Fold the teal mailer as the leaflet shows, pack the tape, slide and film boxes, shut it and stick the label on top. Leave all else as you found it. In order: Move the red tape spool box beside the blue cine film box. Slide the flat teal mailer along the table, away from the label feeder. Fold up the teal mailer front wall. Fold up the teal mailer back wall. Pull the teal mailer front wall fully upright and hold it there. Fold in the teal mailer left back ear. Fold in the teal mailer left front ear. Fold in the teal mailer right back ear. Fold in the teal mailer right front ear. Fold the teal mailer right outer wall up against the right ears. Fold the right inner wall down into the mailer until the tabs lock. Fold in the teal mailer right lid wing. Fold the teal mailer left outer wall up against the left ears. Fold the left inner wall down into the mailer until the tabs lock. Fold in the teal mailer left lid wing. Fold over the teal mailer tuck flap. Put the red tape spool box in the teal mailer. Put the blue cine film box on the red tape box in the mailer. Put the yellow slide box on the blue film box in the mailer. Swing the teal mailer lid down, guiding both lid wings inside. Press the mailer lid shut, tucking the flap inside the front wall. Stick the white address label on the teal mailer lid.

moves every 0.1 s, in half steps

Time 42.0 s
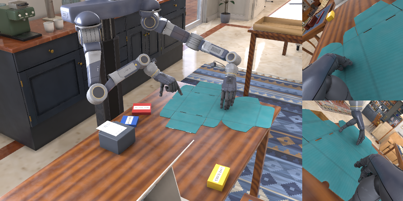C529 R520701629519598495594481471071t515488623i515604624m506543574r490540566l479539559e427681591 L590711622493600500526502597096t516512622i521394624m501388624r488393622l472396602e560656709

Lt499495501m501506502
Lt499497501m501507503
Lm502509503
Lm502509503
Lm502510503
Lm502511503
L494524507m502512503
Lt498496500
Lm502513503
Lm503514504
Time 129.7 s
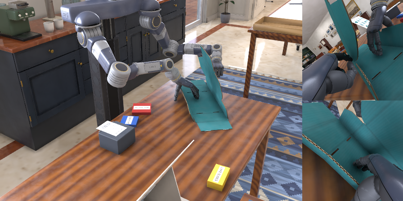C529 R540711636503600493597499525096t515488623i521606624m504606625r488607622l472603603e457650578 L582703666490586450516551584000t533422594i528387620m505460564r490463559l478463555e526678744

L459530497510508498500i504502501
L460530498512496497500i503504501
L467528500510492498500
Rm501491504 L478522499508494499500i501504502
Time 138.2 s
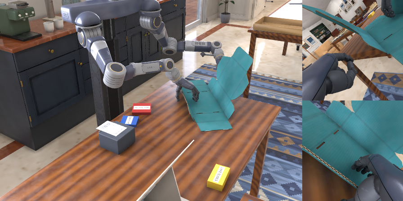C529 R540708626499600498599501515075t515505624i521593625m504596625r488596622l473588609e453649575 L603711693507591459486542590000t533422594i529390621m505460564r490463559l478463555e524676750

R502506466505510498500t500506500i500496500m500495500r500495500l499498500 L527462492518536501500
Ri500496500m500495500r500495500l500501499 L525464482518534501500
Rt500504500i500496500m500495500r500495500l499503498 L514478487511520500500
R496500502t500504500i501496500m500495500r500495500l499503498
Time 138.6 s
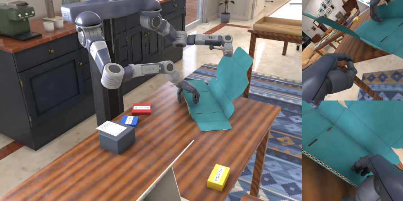C529 R541708622500600500599500511063t515511624i521588626m504589625r488589622l473582611e450649574 L608704691498595469507531595000t533422594i529390621m505460564r490463559l478463555e540664749

Rt500504500i501496500m500495500r500495500l499505498 L496500502
Rt500504500i500496500m500495500r500495500l499508498
Rt500504500i500495500m500495500r500495500
Ri500495500m500495500r500495500
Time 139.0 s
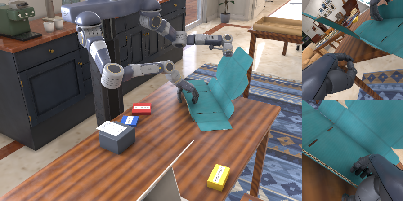C529 R540708622500600500599500511053t515515624i521583626m504583625r488583622l472588610e450649574 L608704692498595469507531595000t533422594i529390621m505460564r490463559l478463555e540664749

Rt500503500i500495500m500495500r500495500
Rt500503500i500495500m500495500r500495500
Rt500503500i500495500m500495500r500495500
Rt500503500i500495500m500495500r500495500
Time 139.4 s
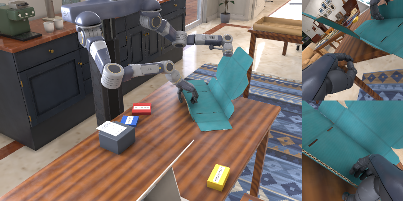C529 R540708622500600500599500511043t515519624i521576626m504577625r488577622l472590609e450649574 L608704692498595469507531595000t533422594i529390621m505460564r490463559l478463555e540664749

Rt500503500i500495500m500495500r500495500
Rt500503500i500494500m500495500r500495500
Rt500503500i500494500m500495500r500495500
Rt500503500i500494500m500495500r500495500
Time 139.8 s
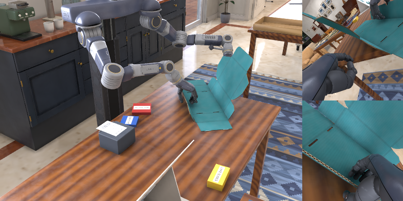C529 R540708622500600500599500511031t515522624i521568626m504570625r488570622l472590609e450649574 L608704692498595469507531595000t533422594i529390621m505460564r490463559l478463555e540664749

Rt500503500i500494500m500495500r500495500
Rt500503500i500494500m500495500r500495500
Rt500504500i500494500m500495500r500495500
Rt500504500i500494500m500495500r500495500
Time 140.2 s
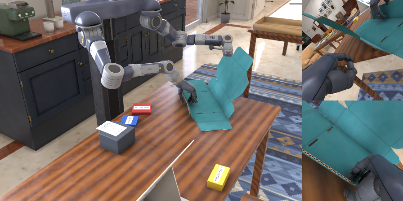C529 R540708622500600500599500511020t515526624i521561626m504563625r488563622l472590609e450649574 L608704692498595469507531595000t533422594i529390621m505460564r490463559l478463555e540664749

Rt500504500i500494500m500495500r500495500
Rt500504500i500494500m500495500r500495500
Rt500504500i500494500m500495500r500495500
Rt500504500i500499499m500495500r500495500
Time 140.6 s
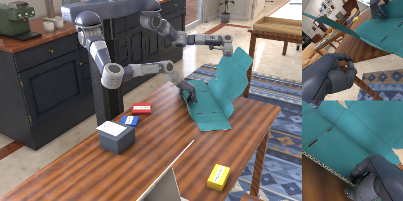C529 R540708622500600500599500511010t515531624i521555626m504557625r488557622l472590609e450649574 L608704692498595469507531595000t533422594i529390621m505460564r490463559l478463555e540664749

Rt500504500m500495500r500495500
Rt500499500m500495500r500495500
Rt500505499i499494499m500499499r500494500
Rt501517494i499488497m500496497
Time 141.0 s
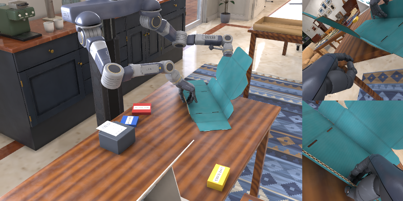C529 R541708622500600500599500511004t515535624i521553625m504554625r488551622l472590609e450649574 L608704692498595469507531595000t533422594i529390621m505460564r490463559l478463555e540664749

Rt503528488i499484494m500494496r500496498l500499500
Rt503526488i499485493m500494497r501494497
Ri498484492m500494497l500499500
Rl500498501
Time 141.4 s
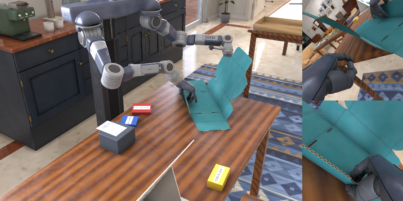C529 R540708622500600500599500511000t516538623i522551625m504551624r488550622l472589609e450649574 L608704692498595469507531595000t533422594i529390621m505460564r490463559l478463555e540664749

hold
Rm500496498
Rt501526488i495485493l501501500
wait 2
L496498502
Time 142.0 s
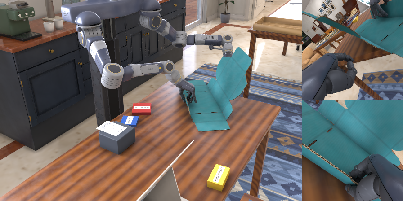C529 R540708622500600500599500511000t516538623i523551625m504551624r488550622l473588610e450649574 L608704692498595469507531595000t533422594i529390621m505460564r490463559l478463555e540664749

hold
hold
R496502502501502502500
R494502505500512504500
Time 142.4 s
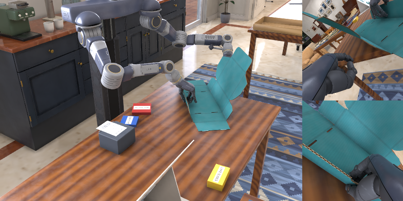C529 R540708622500600500599500510000t516537623i523551625m504551624r488550622l473588610e450649574 L607704692498595469507531595000t533422594i529390621m505460564r490463559l478463555e540664749

R490502511500524509500i497484492
R488502517500528511500
R489502518500528511500
R491502515500528511500t503525489r501493496
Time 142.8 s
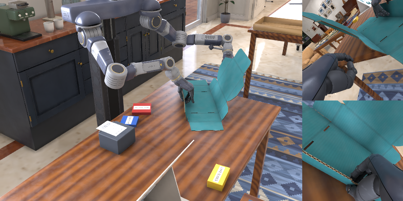C529 R539708625494600501600506495000t515537623i520550625m503552624r488551622l473587610e454650577 L607704692498595469507531595000t533422594i529390621m505460564r490463559l478463555e540664749

R491504513501530513500e530496517
R492504512503530512500e530494517
R493502514503528512500i500486493m501495498
R493504514503528512500
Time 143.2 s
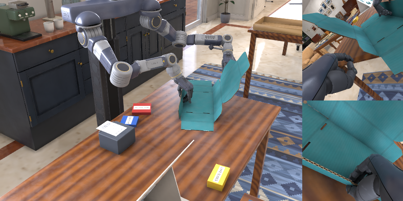C529 R537708628485599505595516472000t515537623i521549624m504552624r488552622l472587610e460650580 L607704692498595469507531595000t533422594i529390621m505460564r490463559l478463555e540664749

R494504511502528510500
R494502507502518505500
hold
hold
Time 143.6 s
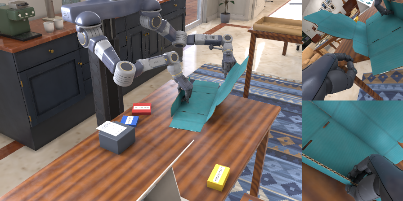C529 R536708630481598508589520460000t516536624i524549624m504551624r488551622l472587610e463651583 L607704692498595469507531595000t533422594i529390621m505460564r490463559l478463555e540664749

hold
Rt502527488i495486493m500497499r501494497
hold
R497502497 B500500501
R496502495500502500500 B500500503
R494502492 B500500505
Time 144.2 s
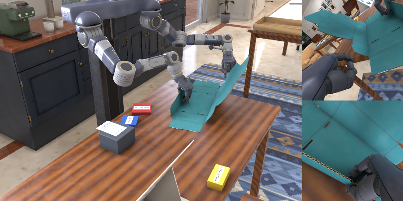C529 R536708630481598508589520460000t516537624i523549624m504551624r488551622l472587610e463651583 L607704692498595469506531595000t533422594i529390621m505460564r490463559l478463555e540664749

R493502490500504500500 B500500506
R492502488 B499500508
R489502485501504502500 B499500510
R488502483500506500500t503526488i496485492m501496498 B499500512
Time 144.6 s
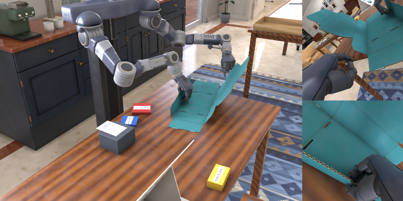C529 R536708630481598508589521460000t516537624i523549624m504551624r488551622l472587610e463651582 L607704696499595469504531595000t533422594i529390621m505460564r490463559l478463555e538664752

R487502482500508500500 B499500514
R486502478500508500500 B499501516
R485502476500508500500e484496485 B500501517
R484502474500508500500e484494483 B499500518
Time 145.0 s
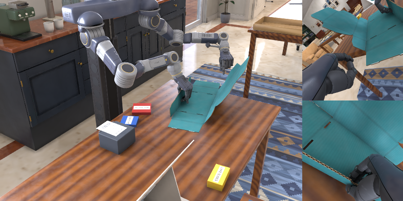C529 R536708630481598508589520460000t515537624i521549624m505551624r488551622l472587610e465652581 L606704705500595469500531595000t533422594i529390621m505460564r490463559l478463555e535664757

R485502472500508500500 B499500519
R482502469500508500500 B499500520
R480502470500508500500 L497500499 B499500521
R481502467500510500500 B499500522
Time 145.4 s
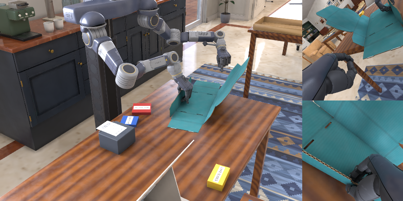C529 R536708630482598509589520460000t515537623i521549624m505551624r488551621l472587610e466652579 L605704715502595469494531595000t533422594i529390621m505460564r490463559l478463555e530664762

R479502468500510500500 B499501523
R479502468501510502500e479496483 B499501523
R479502468501510502500e479494483 B498500524
R478502466500510500500e477496482 B498500524
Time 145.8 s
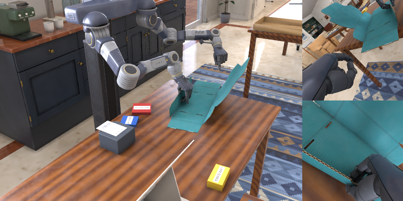C529 R536708630481598509589521460000t515537623i521549624m505551624r488551621l472587610e468652577 L602704727504595469487531594000t533422594i529390621m505460564r490463559l478463555e524664769

R478502466500510500500 B499500524
R478502466498510501500 B499501524
R480502465498510501500 B499501524
R480502465500510500500 B499500523
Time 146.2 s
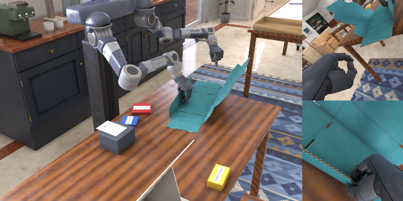C529 R536708630481598508589521460000t515537623i521549624m505551624r488550621l472587610e470653576 L598704739507595470480531593000t533422594i529390621m505460564r490463559l478463555e518664775

R481502467500510500500 B499500523
R481502467500510500500 B498500522
R482502469500510500500 B498500521
R482502471500508500500e480494485 B499500520
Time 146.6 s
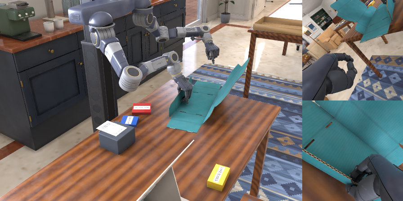C529 R536708629482598509589520459000t515537623i521549624m505551624r488550621l472587610e470654575 L594704750509595470474531591000t533422594i529390621m505460564r490463559l478463555e511664781

R483502472500508500500 B499501520
R484502474500508500500 B499501519
R485502476501506502500 B499500517
R486502478501506502500 B499500515
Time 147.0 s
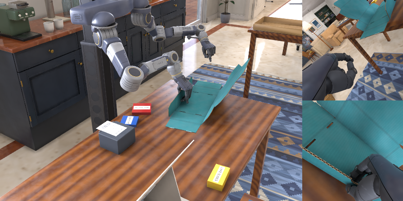C529 R536708630481598509589521460000t516537623i521550624m505551624r488550621l472587610e472654574 L590704759510595471469531590000t533422594i529390621m505460564r490463559l478463555e505664785

R488502479500506500500 B499500513
R487502482498506501500 B500500512
R489502485498504501500 B500500511
R492504486500504500500 B500500509
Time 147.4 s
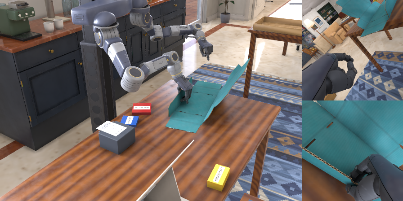C529 R536708630481598508589521459000t516537623i521550624m505551624r488550621l472587610e473654574 L587704764511595471466531589000t533422594i529390621m505460564r490463559l478463555e501664787

R493502490 B499500506
R494502492500502500500m500497499r501494497 B499500504
B500500503
hold
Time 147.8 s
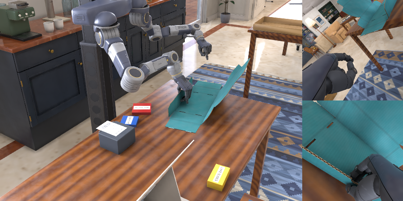C529 R536708630481598508589520460000t516537623i521550624m504551624r488550621l473587610e473654573 L585704767512595471464531588000t533422594i529390621m505460564r490463559l478463555e500664788

hold
hold
hold
R497500499
L497506499
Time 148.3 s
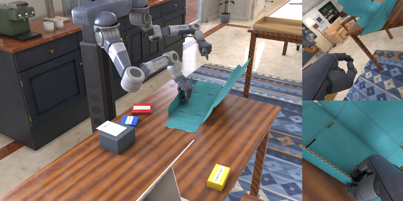C529 R536708630481598509589521460000t516537623i521550624m504551624r488550621l473587610e473654573 L586704767512595471464531588000t533422594i529390621m505460564r490463559l478463555e500664788

Re505506498 L497516499e503512501
Re507514497 L497524499e503524501
Re509518496 L499530498e503530501
Re509518496 L499532498e503532501
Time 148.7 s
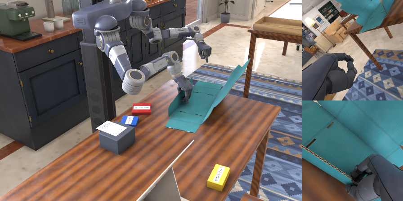C529 R536708630481598509589521460000t516537623i521550624m504551624r488550621l473587610e473657573 L586710767512595471464531588000t533422594i529390621m505460564r490463559l478463555e500669788

Re510518498 L497534499e501534502
Re510516498 L497532499e501532502
Re510514498 L498528501e503526501
R497502499e508510499 L498522501e503520501
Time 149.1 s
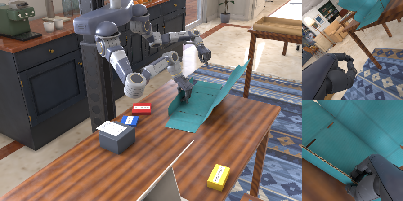C529 R536708630481598509589520460000t516537623i521550624m504551624r488550621l473587610e475661572 L586716767512595471464531588000t533422594i529390621m505460564r490463559l478463555e500676788

L497512499
hold
hold
hold
hold
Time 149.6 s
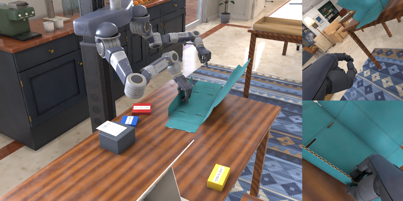C529 R536708630481598509589520460000t516537623i521550624m504551624r488550621l473587610e475662572 L585717767512595471464531588000t533422594i529390621m505460564r490463559l478463555e500677788

R497510499 L507498468501502502500
R497516499 L518496433501506502500
L525494401500510504500
R497514499 L530492383500510504500e544498480
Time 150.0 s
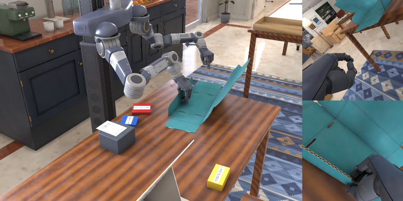C529 R536708630482598509589520460000t516537623i521549624m504550624r488549621l473587610e475662572 L589716754509595471467530590000t533422594i529390621m505460564r490463559l478463555e504678785

L533492375500510504500e551494477
Rr500496498 L533490373500512504500e558492469
L533490373500512504500e566488461
L534490372500510504500e569484453
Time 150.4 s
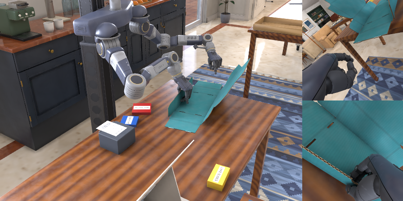C529 R536708630482598509589520460000t515536623i521549624m504550624r488549621l472587610e475662572 L596714727502596471474529592000t533422594i529390621m505460564r490463559l478463555e517677779

L533490373500510504500e570480446
L533490373500510504500e572476437
L533490373500510504500e572472426
L531490374500512504500e569468416
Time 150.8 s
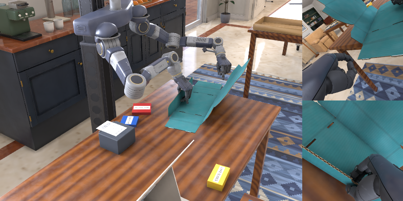C529 R536708630482598508589520460000t515536623i521549624m504550624r488549621l472587610e475662572 L604712699496596471480528594000t533422594i529390621m505460564r490463559l478463555e532672765

L525492377499510503500e559470412
L513494384497508503500e543476417
L483496404497504503500e517496455
L457496434e498512496
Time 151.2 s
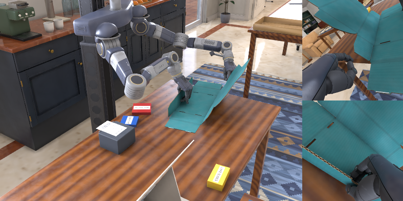C529 R536708630482598509589520460000t515536623i521549624m504550624r488549620l472587610e475662572 L607711677491595471485528595000t533422594i529390621m505460564r490463559l478463555e542667749

L447482469506504499500e490506522
L447466495515510495500e495486533
L447460495518518485500
L448464482516524477500
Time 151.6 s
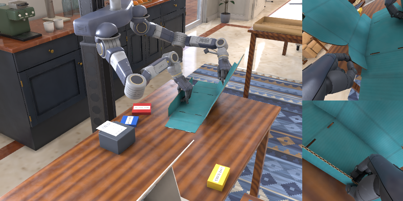C529 R536708630482598509589520460000t515536623i521549624m504550624r488549620l472587610e475662572 L595704671494598479493520598000t533422594i528391622m505460564r490463559l478463555e540666755

L449474466509514476500
L452488456502500479500i501499500
L459502448494490483500
L469512442493486484500i501498499e493516499
